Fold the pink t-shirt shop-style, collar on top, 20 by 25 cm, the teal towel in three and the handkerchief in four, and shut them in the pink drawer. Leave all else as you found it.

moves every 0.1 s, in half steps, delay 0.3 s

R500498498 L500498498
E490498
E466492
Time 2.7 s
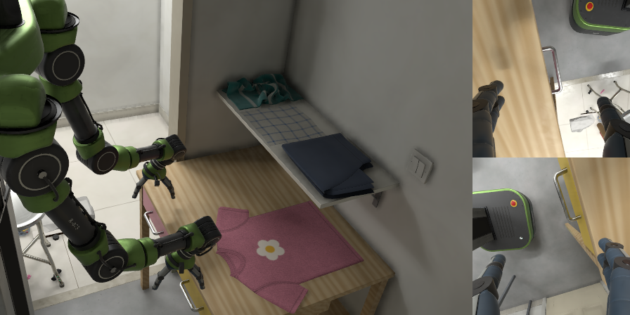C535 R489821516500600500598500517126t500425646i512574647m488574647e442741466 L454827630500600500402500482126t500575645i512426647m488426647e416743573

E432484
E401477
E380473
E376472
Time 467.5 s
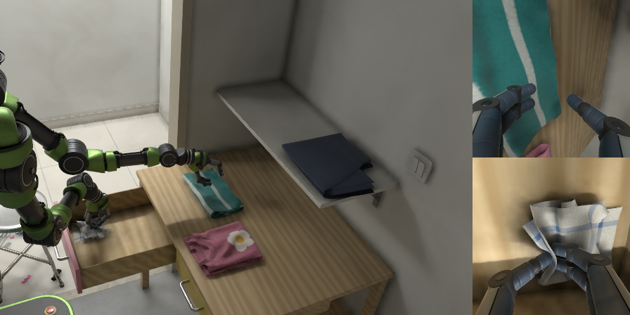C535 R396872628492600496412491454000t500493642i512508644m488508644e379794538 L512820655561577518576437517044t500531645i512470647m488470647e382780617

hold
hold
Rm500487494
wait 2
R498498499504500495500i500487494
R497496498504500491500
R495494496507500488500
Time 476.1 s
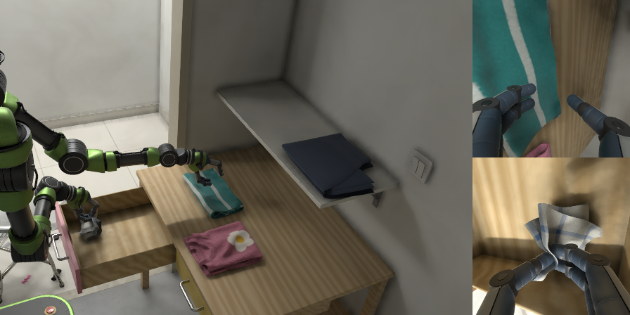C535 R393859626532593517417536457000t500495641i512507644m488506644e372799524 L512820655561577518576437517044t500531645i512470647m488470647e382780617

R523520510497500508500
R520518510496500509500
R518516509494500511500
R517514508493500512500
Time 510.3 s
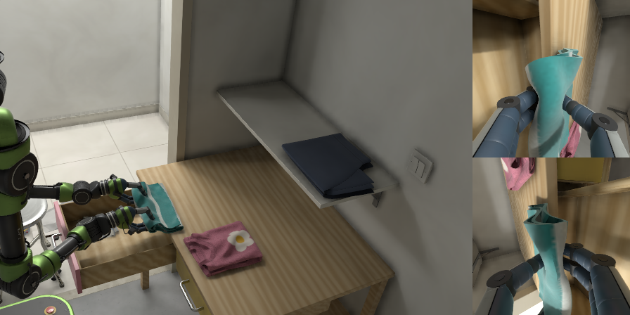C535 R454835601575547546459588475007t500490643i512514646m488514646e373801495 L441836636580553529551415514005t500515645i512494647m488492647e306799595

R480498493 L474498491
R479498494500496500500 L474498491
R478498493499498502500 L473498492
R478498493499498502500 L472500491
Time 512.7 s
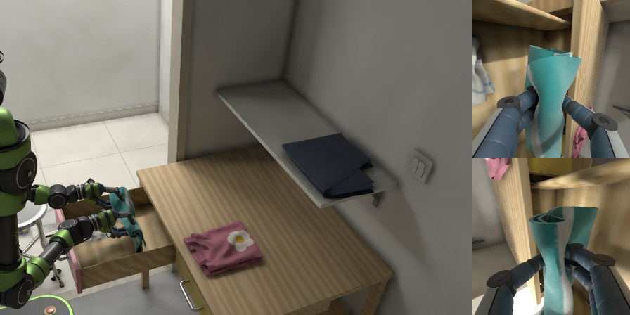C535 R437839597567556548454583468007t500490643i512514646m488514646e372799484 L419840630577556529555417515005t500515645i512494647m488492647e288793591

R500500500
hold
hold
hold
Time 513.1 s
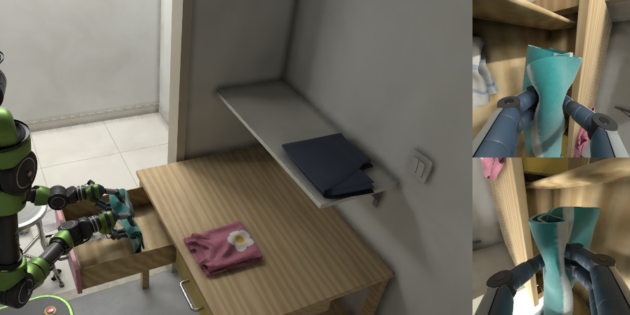C535 R437841597567557548453582467007t500490643i512515646m488514646e372799484 L419842630577557528555418515005t500515645i512494647m488492647e289794591

hold
hold
hold
hold
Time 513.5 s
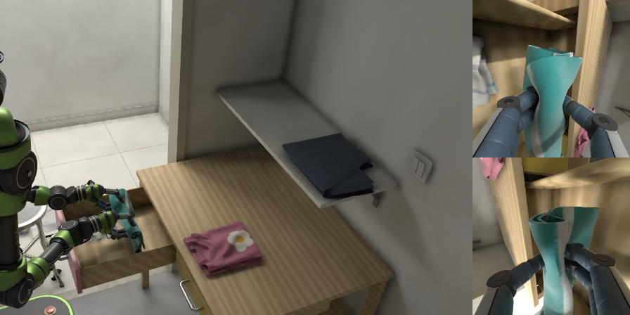C535 R437841597567557548453582467007t500490643i512515646m488514646e372799484 L419842630577557528555418515005t500515645i512494647m488492647e289794591

hold
hold
hold
hold
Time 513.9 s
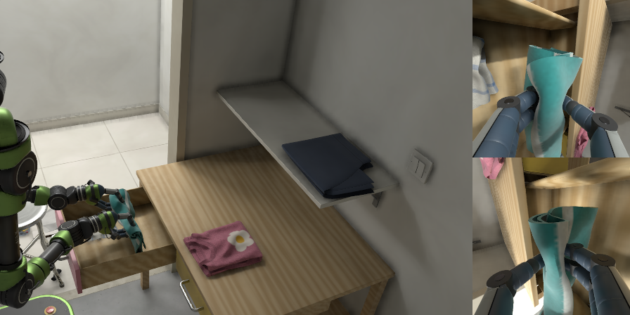C535 R437841597567557548453582467007t500490643i512515646m488514646e372799484 L419842630577557528555418515005t500515645i512494647m488492647e289794591

hold
hold
hold
hold
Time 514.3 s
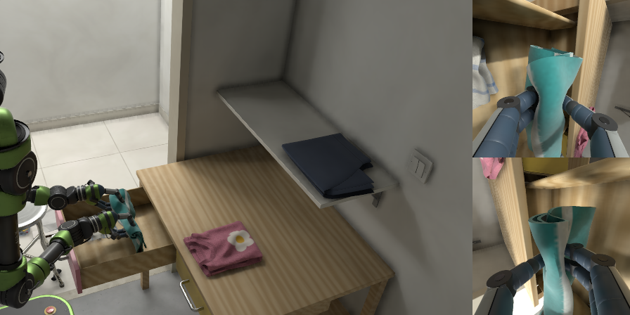C535 R437841597567557548453582467007t500490643i512515646m488514646e372799484 L419842630577557528555418515005t500515645i512494647m488492647e289794591

hold
hold
hold
R508500503 L509500504501498498500
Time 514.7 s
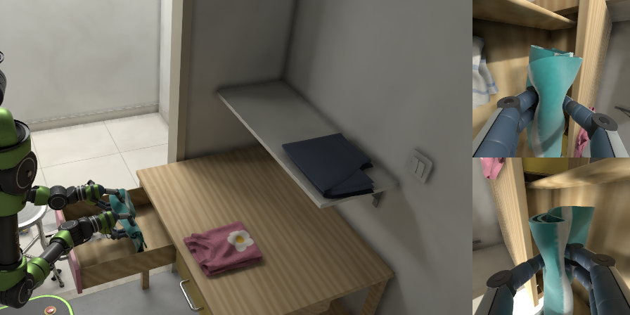C535 R437841597567557548453582467007t500490643i512515646m488514646e372799484 L419842630577557528555418515005t500515645i512494647m488492647e289794591

R518500509 L520500510
R523500513501502498500 L525500514501498498500
R523500513 L525500514501498498500
R523500513501504498500 L525498514502498497500
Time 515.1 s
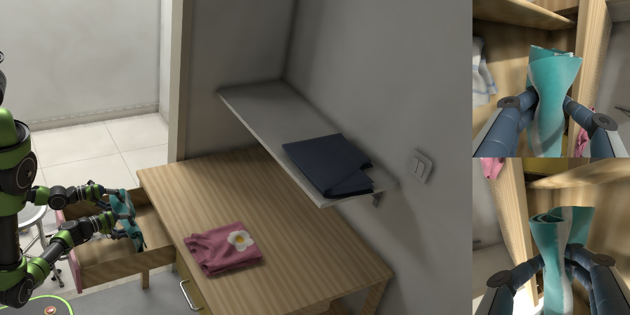C535 R437841597567557548453582467007t500490643i512515646m488514646e372800485 L420842630577557529555418515005t500515645i512494647m488492647e289794591

R523500513 L523500513
R521500511500502497500 L523500513500498497500
R521500511501502496500 L521500511500498497500
R520502510 L523500510
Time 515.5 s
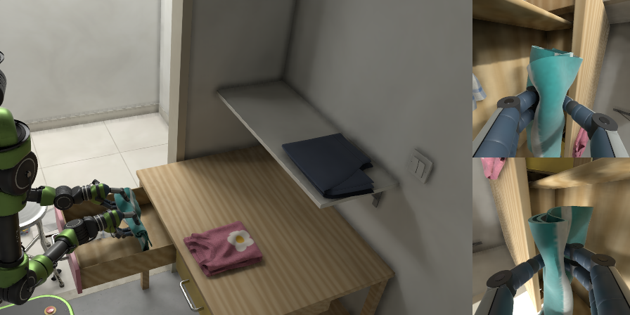C535 R441842600568556547453583468007t500490643i512515646m488514646e372800489 L424842633577556530554417515005t500515645i512494647m488492647e294796592

R520502510501504498500 L521500511501498498500
R518502509 L520500510501498498500
R518502509501504498500 L520500510
R518502509 L518500509
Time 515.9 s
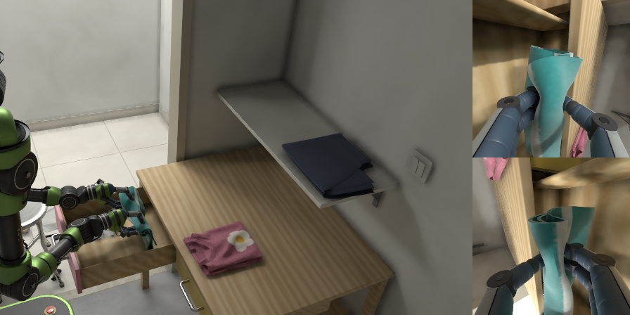C535 R446842602569555546454584469007t500490643i512514646m488514646e373801493 L429843635578554531552416516005t500515645i512494647m488492647e298797593

R517502511501502498500 L518502509501500498500
R517500511501502498500 L517502508
R517502508501502498500 L517502508501498498500
R517504508501502498500 L517500508
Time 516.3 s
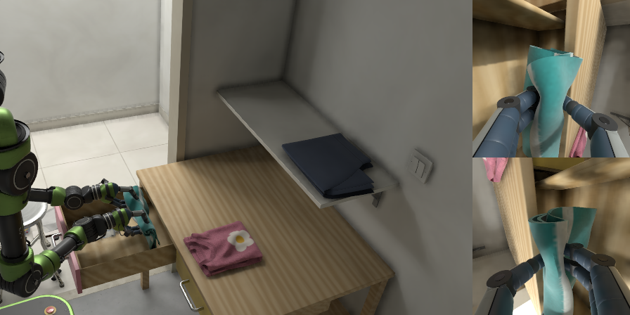C535 R449843604571554545454584471007t500490643i512514646m488514646e374801496 L433843637578554532552416516005t500515645i512494647m488492647e302798594

R517504508 L518502509
R517504508 L516504509
R517504508 L516504509
R515506507 L515506507
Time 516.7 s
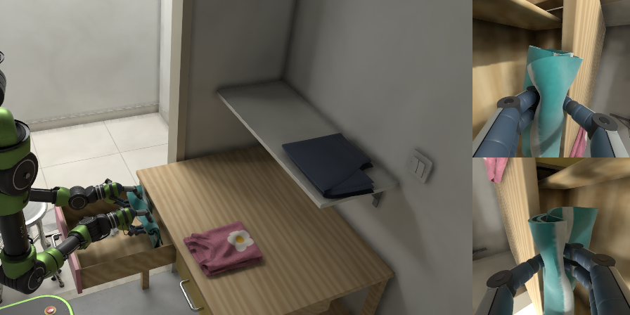C535 R453843606572553545455585472007t500490643i512514646m488514646e375801500 L436844639578553533551415516005t500515645i512494647m488492647e306799595

R511506506 L512506504499498502500
R506508502 L506508502
R502510501 L503510500499500502500
R497512498 L498512499
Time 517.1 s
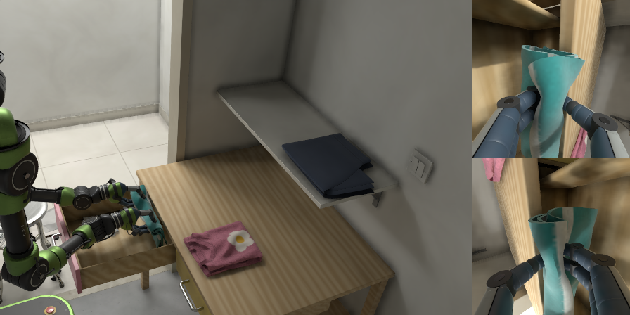C535 R456844608572553545455585472007t500490643i512514646m488514646e376801503 L439845641578553533551415516005t500515645i512494647m488492647e309800595

R494512498499500502500 L494512498
R491514496 L491514496499500502500
R489514494499500502500 L489514494
R488512493498500503500 L489512491500500503500
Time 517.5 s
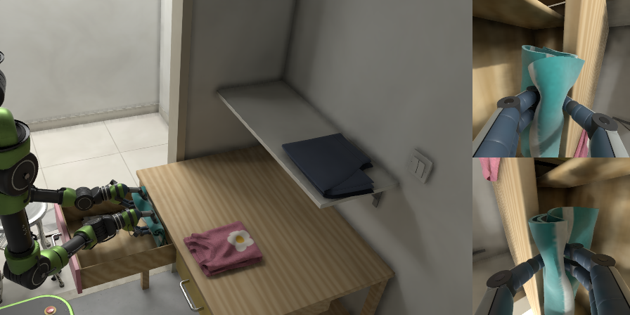C535 R457846608572553545455585472007t500490643i512514646m488514646e377801504 L440847641577554533552416517005t500515645i512494647m488492647e311800596

R488510493496500505500 L488510493500500503500
R486508492496500505500 L486508492499502504500
R483508489498500506500 L482508491
R481508488496500505500 L480508490498502503500
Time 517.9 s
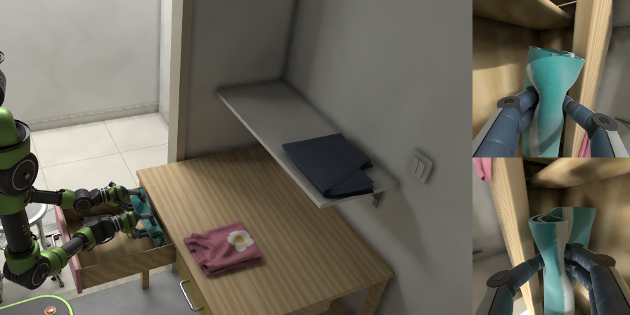C535 R455849607571555544453584471007t500490643i512514646m488514646e377801504 L439849640577555533553417517005t500515645i512494647m488492647e310800596

R479508489496500505500 L477508487
R479506489496500505500 L477506487499500504500
R479506489497500508500 L477506487499500504500
R479506489497500508500 L479506489499502504500
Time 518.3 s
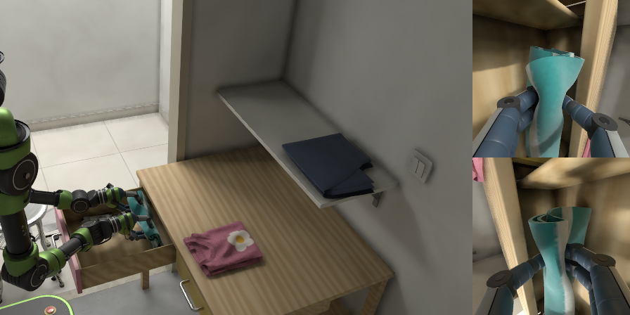C535 R452851606569558543451582470007t500490643i512515646m488514646e376801502 L436851639576557532555418517005t500515645i512494647m488492647e308800595

R479506489495500506500 L480506490499502504500
R480506490496500505500 L482506491499502504500
R484508491496500505500 L483508489498502506500
R486510492497500508500 L484510491498502506500
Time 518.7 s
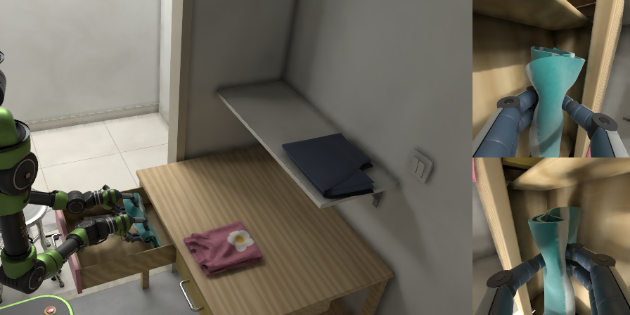C535 R449853604567562541447579468007t500491642i512515646m488515646e375801499 L432853637574560531557420518005t500515645i512493647m488492647e304799594

R486510492496500509500 L486510492498500506500
R486510492494500508500 L488510493498500506500
R488512493494500508500 L488510493498502506500
R489512494495500506500 L488512493497502508500
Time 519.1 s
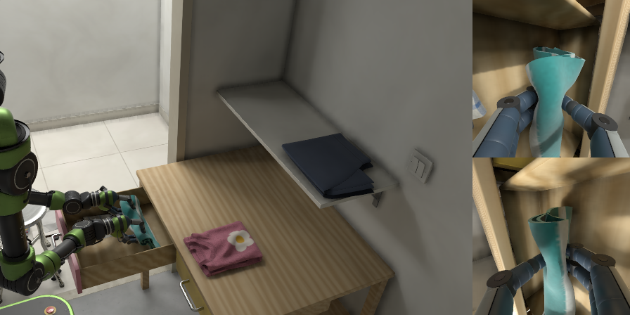C535 R446854602565565540445576466007t500491642i512515646m488515647e374801497 L429855635572562529560422518005t500515645i512493647m488492647e302798594

R489512494497500508500 L488512493497502508500
R489512494496500509500 L489512494497500508500
R489512494496500509500 L489512494498500506500
R491512496494500508500 L492512494500502507500
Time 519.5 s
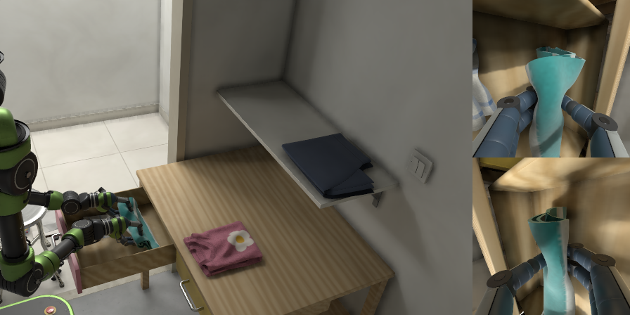C535 R443857601561569538441572464007t500491642i512515647m488515647e374801496 L427857634570566528563425518005t500514645i512493647m488492647e301798593

R492510497495500506500 L492512494498502509500
R492510497495500506500 L492510494
R494510495497500508500 L492510497498500506500
R494510495497500508500 L492512497498502506500
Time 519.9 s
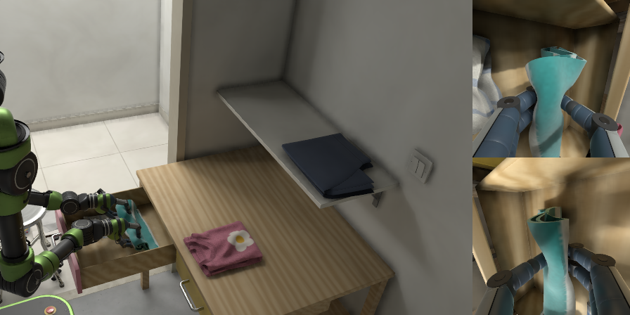C535 R441859600558573536437568462007t500491642i512515647m488515647e374801496 L425859633567569526567428519005t500514645i512493647m488492647e300798593

R494510495495500506500 L494510495498502506500
R492512497495500506500 L494510495498500506500
R494512498496500505500 L494510495498500506500
R494510498498500506500 L495510496
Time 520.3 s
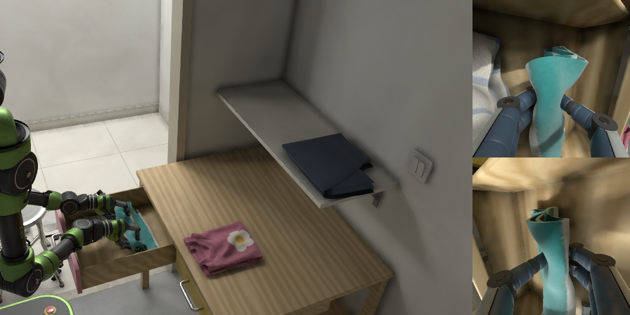C535 R440861599555577534434564460007t500492642i512515647m488515647e374801496 L423862632564572525570431520005t500514645i512493647m488492647e300798593

R495510496497500508500 L495510496499502504500m500519490
R495510496495500506500 L495510496499500504500
R497510498496498505500 L494510498499500504500
R497506498498498503500 L497506498498500503500
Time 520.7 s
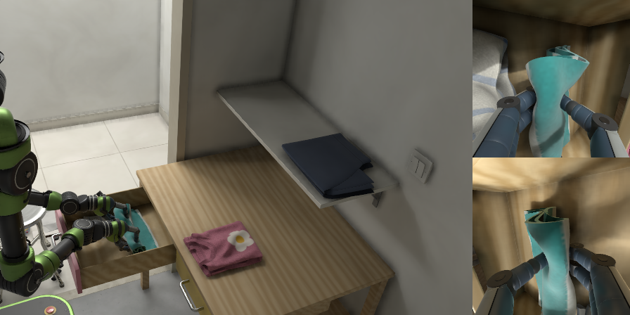C535 R439864599552579532432561459007t500492642i512515647m488515647e374801496 L423864632562575524572434520005t500514645i512493648m488492647e300798593

L498502499
R498500499
hold
hold
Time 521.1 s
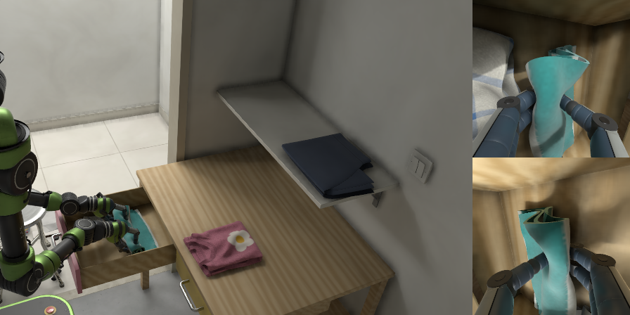C535 R439866599549582531431558457007t500492642i512516647m488515647e374801497 L422866631560576523574436521005t500514645i512493648m488492647e300798593

R495498496499502502500 L494498495
R489498494498502503500 L488496493500502500500
R486496492498502503500 L486494492
R484496491498502503500 L486494492500502503500
